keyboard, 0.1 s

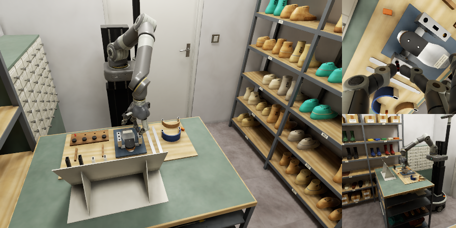R -142 711 925, -5 100 5, -71 -7 70, 3, tips 0 -16 175, 30 101 174, 0 10 178, -30 102 174. Base. Camera 858, 2 55 84, 100 -4 0

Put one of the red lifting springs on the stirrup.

> x3
